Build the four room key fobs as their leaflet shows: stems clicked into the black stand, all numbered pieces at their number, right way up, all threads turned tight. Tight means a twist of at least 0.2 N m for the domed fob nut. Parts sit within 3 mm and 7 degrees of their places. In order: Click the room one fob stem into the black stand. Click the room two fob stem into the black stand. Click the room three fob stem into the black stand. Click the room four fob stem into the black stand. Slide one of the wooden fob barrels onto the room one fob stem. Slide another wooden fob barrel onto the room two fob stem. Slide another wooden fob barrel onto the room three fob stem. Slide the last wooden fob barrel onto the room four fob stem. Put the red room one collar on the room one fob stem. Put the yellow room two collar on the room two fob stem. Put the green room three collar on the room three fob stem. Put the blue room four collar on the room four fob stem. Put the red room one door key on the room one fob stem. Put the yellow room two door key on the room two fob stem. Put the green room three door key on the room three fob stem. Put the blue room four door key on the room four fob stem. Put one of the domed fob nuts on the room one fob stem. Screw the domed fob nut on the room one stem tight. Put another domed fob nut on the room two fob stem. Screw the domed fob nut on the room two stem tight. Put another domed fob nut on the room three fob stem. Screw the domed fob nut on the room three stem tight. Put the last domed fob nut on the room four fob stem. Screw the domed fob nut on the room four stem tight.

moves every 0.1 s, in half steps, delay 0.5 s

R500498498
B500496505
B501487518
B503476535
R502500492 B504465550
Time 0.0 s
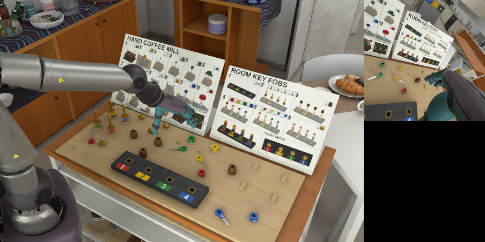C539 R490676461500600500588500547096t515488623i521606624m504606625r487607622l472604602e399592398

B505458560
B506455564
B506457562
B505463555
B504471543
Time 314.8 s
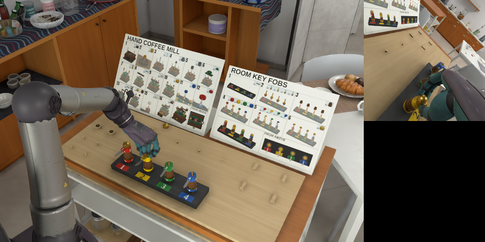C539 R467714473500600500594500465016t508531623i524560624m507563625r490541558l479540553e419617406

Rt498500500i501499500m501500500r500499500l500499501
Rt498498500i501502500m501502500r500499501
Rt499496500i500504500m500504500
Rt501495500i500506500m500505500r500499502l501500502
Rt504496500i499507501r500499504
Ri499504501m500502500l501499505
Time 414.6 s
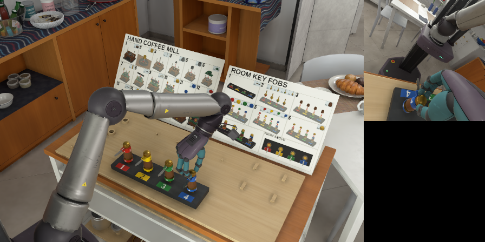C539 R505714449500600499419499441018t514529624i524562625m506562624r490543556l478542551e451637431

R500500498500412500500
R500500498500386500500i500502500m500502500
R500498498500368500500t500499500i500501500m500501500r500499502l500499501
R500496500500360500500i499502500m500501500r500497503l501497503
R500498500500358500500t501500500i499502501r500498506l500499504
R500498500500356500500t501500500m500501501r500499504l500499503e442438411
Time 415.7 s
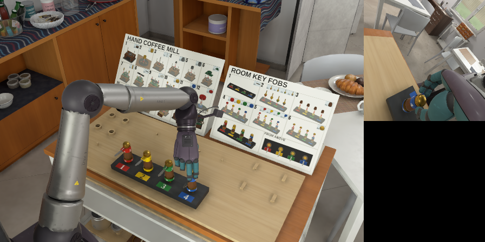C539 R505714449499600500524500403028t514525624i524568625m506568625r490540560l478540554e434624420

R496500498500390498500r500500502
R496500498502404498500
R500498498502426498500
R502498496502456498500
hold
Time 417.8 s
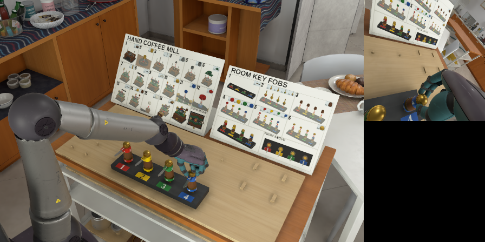C539 R505714449500600500596500529018t515531624i524563625m505564625r491540563l479539557e425613389

R500498496500570500500t506523492i498489496m500486494r500501497l500501498
R500498496500572500500t507526490i497487496m500484493l500501498
R500498496500572500500t508529488i497486495m500482492r500501498
R500498496500572500500t508531487i497485495l500501499
R500498496500572500500r500501499l500501499
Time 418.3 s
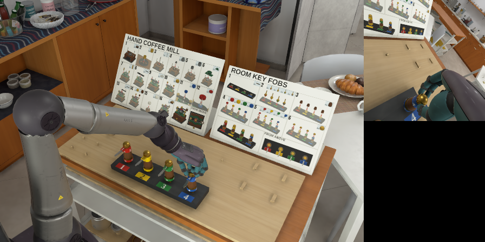C539 R505714449500600500600500492017t512531624i524562625m505564626r490541559l479539554e426614395

R500498496500572500500t509530487i497486495r500501499
R500498496498568500500t510529488i497488495m499483492l500501499
R498498496498548500500t511527490i497489496m499484493
Rt512525490i497490496m498485493
Rt512524491
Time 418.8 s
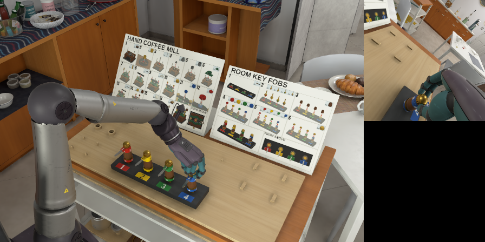C539 R505714449500600500582500442016t511531624i525561625m507564626r490542557l478541552e429618407

R498498496502502502500t512523492i497491497m499486494
hold
Rt511524491i497490497
hold
Rt505512496i499494498m499493497
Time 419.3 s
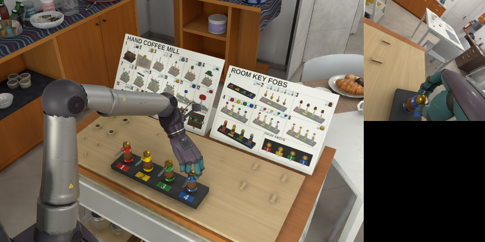C539 R505714449501600499560499420017t512531624i524561625m506564626r490542556l478542551e431621414

R500500498500498500500t499500500i500499500m499500500
R500500496500484500500t499498500i500502500m500502500
R500498498500464500500t499496500i500504500m500504500
R498498498500440500500t501495500i500506500m500506500r500499502l500499501
R500498498500414500500i500506500m500504500r500497503l501497503
R500500498502396500500i499503500r500498506l500499504
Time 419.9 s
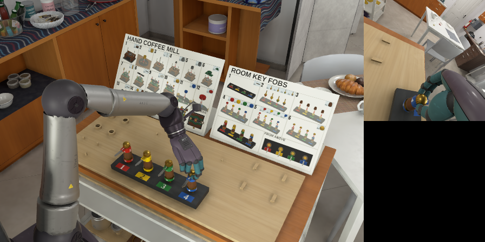C539 R505714449500600500560500420018t514530624i524563625m507564626r490542556l478542551e431621414

R498500498502388500500t501500500r500499504l501499503
R498498498502388500500r500500503l501499506
R498498498500392500500i500499500r500500502
R498498498502406498500r500500502
R500498498502438498500r500500502
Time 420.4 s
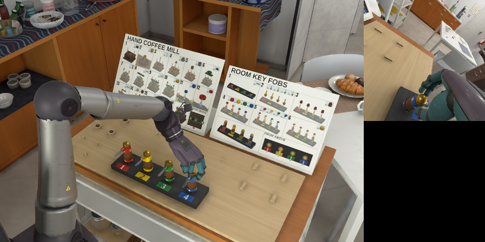C539 R505714449500600500586500448030t514524624i524569625m507569626r490540558l478540553e428616403

Rr500500502
Rr500500502
R500498498
hold
Rt500502500i500498500m499496499
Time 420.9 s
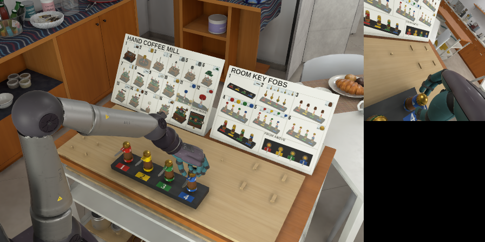C539 R505715449499600499597501523030t515524624i524569625m507569626r490540563l479539559e425613389

Rt500504500i500495500m499494499
hold
R500498498500502500500t500504500i500495500m500495500
Rt500504500i500495500m500501500
Rt501500500i500499500m500499500
